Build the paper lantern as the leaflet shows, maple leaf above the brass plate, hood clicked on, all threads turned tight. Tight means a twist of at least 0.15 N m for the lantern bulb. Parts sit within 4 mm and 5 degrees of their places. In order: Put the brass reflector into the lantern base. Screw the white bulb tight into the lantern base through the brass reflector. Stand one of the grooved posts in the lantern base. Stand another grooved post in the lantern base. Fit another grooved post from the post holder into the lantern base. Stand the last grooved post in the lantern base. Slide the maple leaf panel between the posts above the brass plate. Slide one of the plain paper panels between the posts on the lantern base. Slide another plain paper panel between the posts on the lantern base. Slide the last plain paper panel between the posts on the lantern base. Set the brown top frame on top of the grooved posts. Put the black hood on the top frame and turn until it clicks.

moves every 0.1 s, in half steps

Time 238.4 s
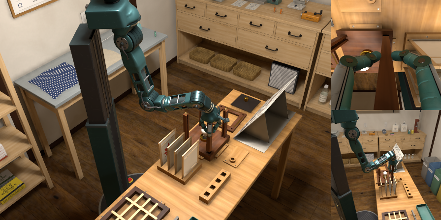C539 R542803575500600500406500465021t500481653i517510652m485509652e469765595

hold
R500500500
Ri489492494
R502502499
R504506499
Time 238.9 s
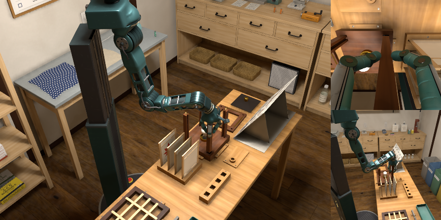C539 R543804575500600501406500465021t500481653i517510652m485509652e469765595

R504508499i489492494
R502508499i489492494
R500508500i489492494
R498508501i489492494
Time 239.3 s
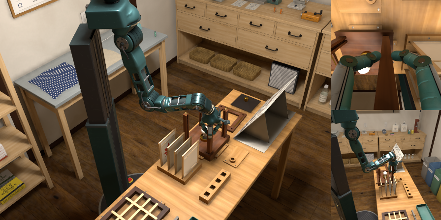C539 R543805575500600501407500464021t500481653i517510652m485509652e469765595

R498508501i489492494
R500508500i489492494
R500510500i489492494
R500510500i489492494
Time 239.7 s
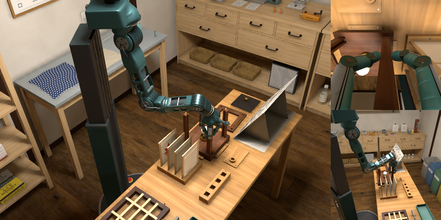C539 R543808575500600501407500464021t500481653i517510652m485509652e468765595

R500508500i489492494
Ri489492494
Ri489492494
Ri489492494
Ri489492494m508495496
R500506500i489492494
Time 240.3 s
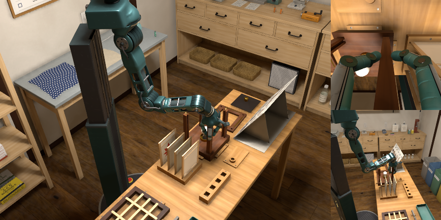C539 R543808575500600501407500464021t500481653i517510652m485509652e468765596

R500516500i489491494
R500522500i489491494
R501520502i490491494
R501514502i490491494
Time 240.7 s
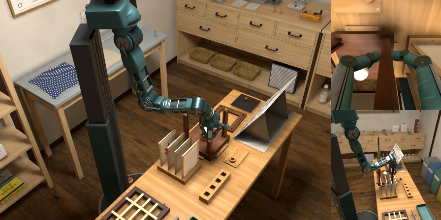C539 R543813575500600501407500465021t500481653i517510652m485509652e467765596

R500506500i490491494
Ri490491494
Ri490491494
Ri490491494
Rt500505498i495495497m504498498
Rt500499500i499500500m501500500
Ri501500500m499500500
Rt500498500i501501500m499501500
Rt500498500i502501500m498501500
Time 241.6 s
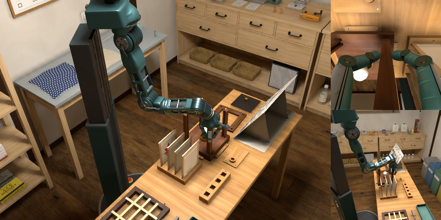C539 R543813575500600500407500464026t500478653i519511653m483510652e467765596

Rt500497500i502501500m497501500
Rt500492500i507504500m492504500
hold
Ri504503500
Rm497502501
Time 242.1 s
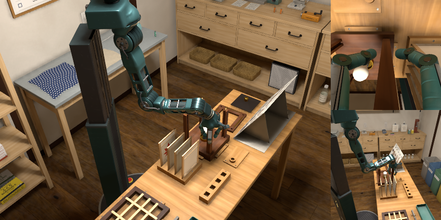C539 R543813575500600500407500464040t500471653i525514653m477513652e467765596

hold
Rm499501500
R500488500
R500460500
R500436500
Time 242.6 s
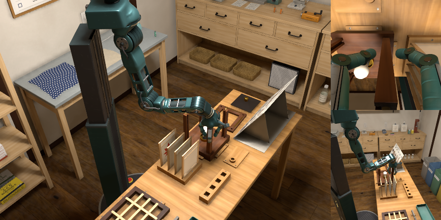C539 R543811575500600501407500464042t500471653i525515653m475515652e468765596

R500424500
R500420500501500502500
R500418500
R501430502493490503500
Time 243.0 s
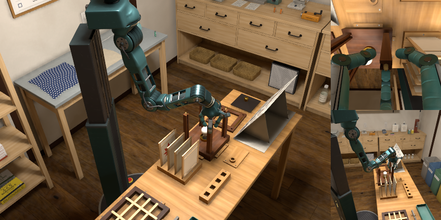C539 R543792575500600500407500464042t500471653i525515653m475515652e473764593

R500452504482476503500
R498468507469462504500
R497474510458452503500
R499476509454444503500
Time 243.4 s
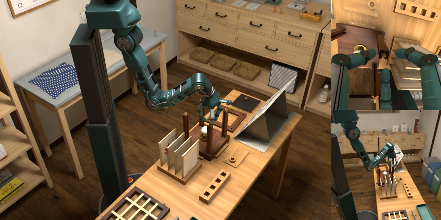C539 R543783576501598479419488443042t500471653i525515653m475515652e476763595

R500480506454442503500
R503482501452444504500
R503484497452444504500
R504486494452442504500
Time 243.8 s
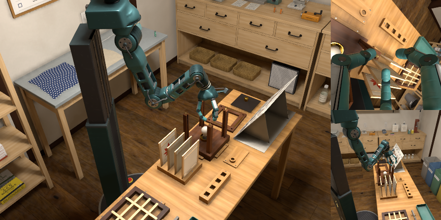C539 R543779576512587452444466424042t500471653i525515653m475515652e474764600

R504488494453442506500
R505488491454442508500
R505488490454442509500
R505490490455442511500
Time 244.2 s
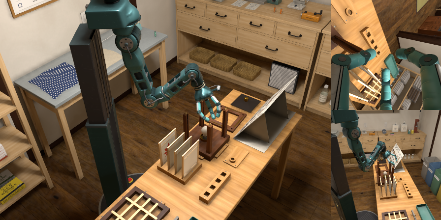C539 R545776573534568435480437425042t500471653i525515653m475515652e468765602

R506490489454442514500
R508490486455442516500
R505490485456442519500
R505490485458444523500
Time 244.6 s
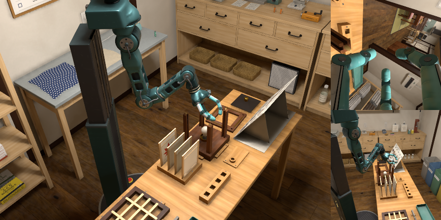C539 R547773570559548436521414454042t500471653i525515653m475515652e461766603

R507492484456446526500
R509494486457446528500
R508496486458446529500
R508496486457446532500
